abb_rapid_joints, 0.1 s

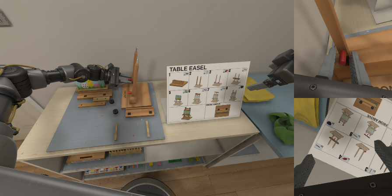R joints 146 53 -123 123 -70 2 107, 531 -360 1054, 57 0 -82, -63 64 -44, 110. L joints 86 47 -108 81 -7 30 -136, 680 212 861, 37 -84 -40, -86 -14 -49, 26. Torso joints 605. Camera 129 12 1301, 68 11 -73, 15 -99 0
T_ROB_R: MoveAbsJ [145.7,52.9,-123.2,123.1,-69.7,1.6,107.0], vmax, fine, tool0;
T_ROB_R: g_MoveTo 110.0;
T_ROB_L: MoveAbsJ [86.3,47.2,-107.9,80.5,-6.5,29.6,-135.9], vmax, fine, tool0;
T_ROB_L: g_MoveTo 25.5;
Set_torso [604.6];

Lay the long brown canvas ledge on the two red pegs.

T_ROB_R: MoveAbsJ [145.8,52.9,-123.1,123.2,-69.7,1.6,107.1], vmax, fine, tool0;
T_ROB_L: MoveAbsJ [87.0,49.1,-108.0,81.7,-7.0,30.3,-136.2], vmax, fine, tool0;
